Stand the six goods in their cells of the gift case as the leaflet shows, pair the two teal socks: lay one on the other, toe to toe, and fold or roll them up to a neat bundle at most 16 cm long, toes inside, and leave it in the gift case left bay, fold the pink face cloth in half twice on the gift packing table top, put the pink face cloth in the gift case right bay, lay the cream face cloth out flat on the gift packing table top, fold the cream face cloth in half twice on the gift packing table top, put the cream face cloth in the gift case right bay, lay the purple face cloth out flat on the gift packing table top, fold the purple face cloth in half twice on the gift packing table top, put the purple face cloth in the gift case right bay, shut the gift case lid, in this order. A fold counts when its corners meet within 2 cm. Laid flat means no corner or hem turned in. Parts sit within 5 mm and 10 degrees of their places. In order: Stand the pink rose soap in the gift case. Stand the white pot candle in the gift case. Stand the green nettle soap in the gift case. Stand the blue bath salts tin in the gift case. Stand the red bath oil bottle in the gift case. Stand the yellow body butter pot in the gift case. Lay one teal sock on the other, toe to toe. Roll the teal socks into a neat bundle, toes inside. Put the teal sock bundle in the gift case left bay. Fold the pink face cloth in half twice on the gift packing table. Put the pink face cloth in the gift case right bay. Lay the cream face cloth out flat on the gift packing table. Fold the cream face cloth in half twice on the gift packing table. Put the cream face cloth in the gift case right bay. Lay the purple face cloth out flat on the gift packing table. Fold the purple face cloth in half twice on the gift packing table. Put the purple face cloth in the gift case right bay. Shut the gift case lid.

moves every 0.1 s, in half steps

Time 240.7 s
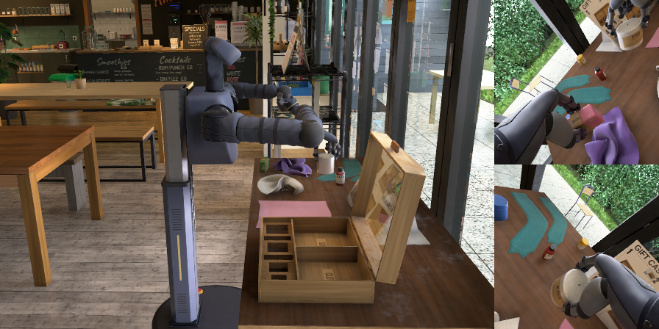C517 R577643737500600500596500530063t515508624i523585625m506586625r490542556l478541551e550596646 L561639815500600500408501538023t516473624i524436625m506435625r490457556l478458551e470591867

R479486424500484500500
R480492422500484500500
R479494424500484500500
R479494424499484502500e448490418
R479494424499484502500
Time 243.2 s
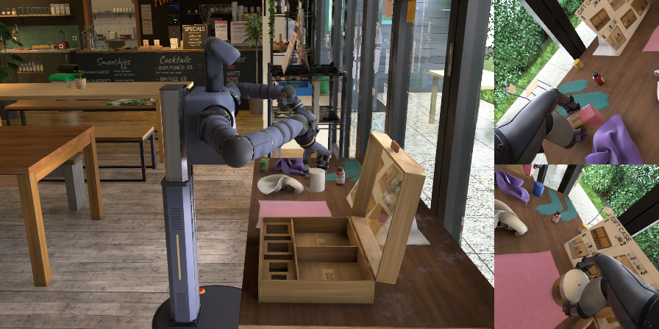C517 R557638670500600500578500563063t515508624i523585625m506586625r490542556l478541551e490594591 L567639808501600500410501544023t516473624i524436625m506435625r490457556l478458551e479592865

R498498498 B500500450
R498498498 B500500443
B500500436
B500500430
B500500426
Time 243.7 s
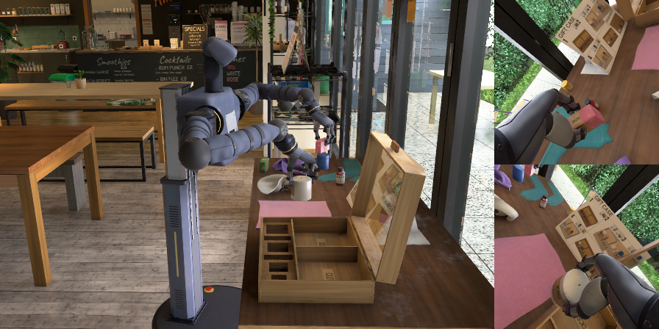C517 R541638648500600500590500544063t515508624i523585625m506586625r490542556l478541551e458594586 L582639780500600500422501563023t516473624i524436625m506435625r490457556l478458551e509592856

B500500423
R498498500 L500500498 B500500420
B500500419
B500500419
L498498501 B500500421
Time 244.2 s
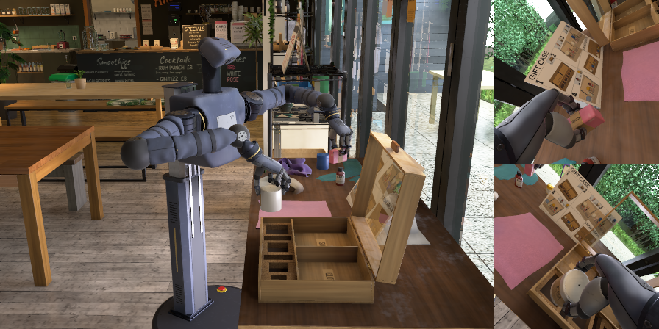C517 R514638625500600500599500515063t515508624i523585625m506586625r490542556l478541551e415594591 L592639739500600500444500583023t516473624i524436625m506435625r490457556l478458551e545592833

B500500423
B500500426
L499498503 B500500431
B500500437
B500500444
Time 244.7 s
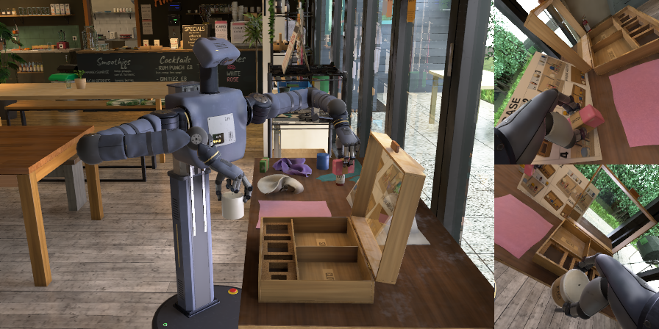C517 R484638613500600500599500488063t515508624i523585625m506586625r490542556l478541551e380594606 L590639702500600500469500595023t516473624i524436625m506435625r490457556l478458551e570592805

B500500451
B500500459
R501496502 B500500468
L501500504 B500500478
R503498500 B500500488
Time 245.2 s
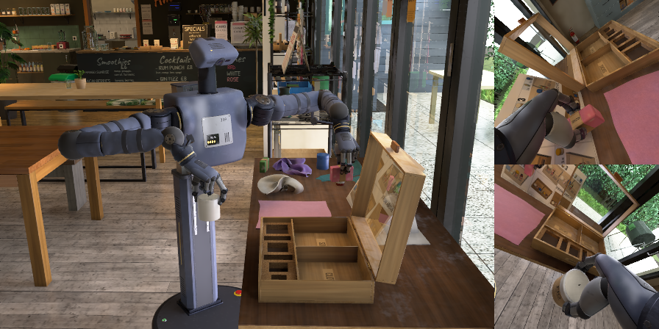C517 R467638610500600500597500474063t515508624i523585625m506586625r490542556l478541551e364594618 L585639683500600500483500598023t516473624i524436625m506435625r490457556l478458551e580592787

R504498502e503492494
hold
hold
hold
Rt500517498i500491499r500501499
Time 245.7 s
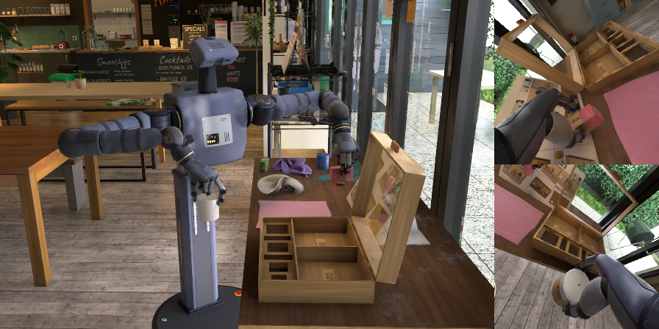C517 R467638610500600500596500473063t515508624i523585625m506586625r490542556l478541551e363593618 L584639682500600499483501599023t516473624i524436625m506435625r490457556l478458551e580591787

hold
hold
hold
L492500491
L481500479500502500500
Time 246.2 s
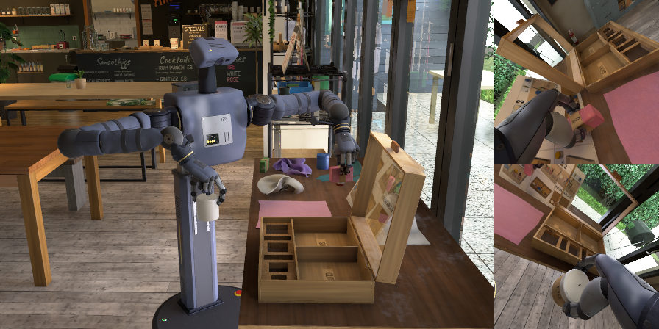C517 R467638610500600500596500473063t515508624i524584625m506586625r490543556l478541551e363593618 L584639682500600499483501599023t516473624i524436625m506435625r490457556l478458551e580592786

L470502465
L461502455500504500500
L450502443500506500500
L444504434
L442504431500504500500
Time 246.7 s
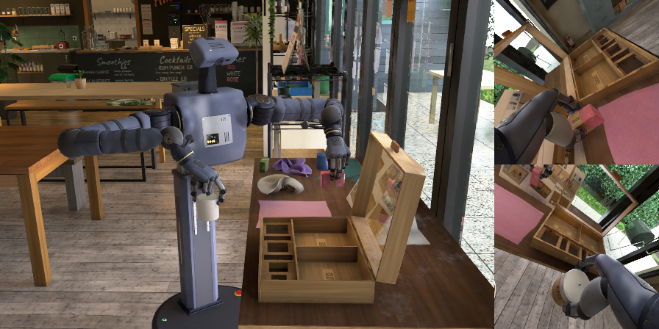C517 R467638610500600500596500473063t515508624i524584625m506586625r490543556l478541551e363593618 L572640668500600500487500599023t516473624i524436625m506435625r490457556l478458551e587600771

L440504433500506500500
L440504433500506500500
L442504431499506499500e508530403
L440504430499506499500e504522404
L439504431500506500500
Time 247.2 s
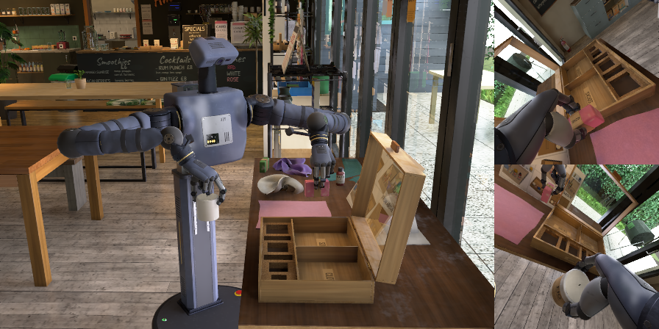C517 R467638610500600500596500473063t515508624i524584625m506586625r490543556l478541551e363593618 L556641649500600500492500600023t516473624i524436625m506435625r490457556l478458551e591610744

Rt502518499 L440504433500504500500
L442502431500504500500
L442502431500506500500
L440504433499506499500
L440506433499506499500
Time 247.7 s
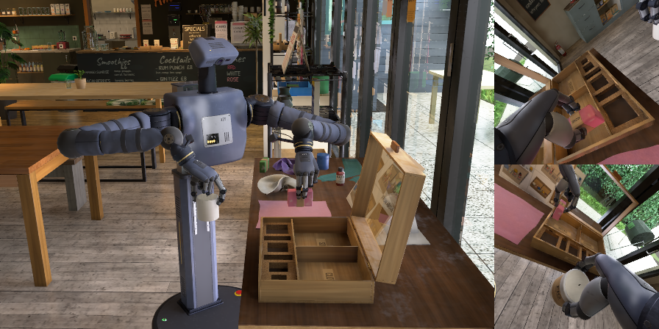C517 R467638610500600500596500473063t516508624i524584625m506586625r490543556l478541551e363593618 L542642632500600500497500600023t516473624i524436625m506435625r490457556l478458551e585614718

L440504433499506501500
L442504431499504501500e463500422
L444510434499504499500
L453530446499504499500
L463550460499504501500
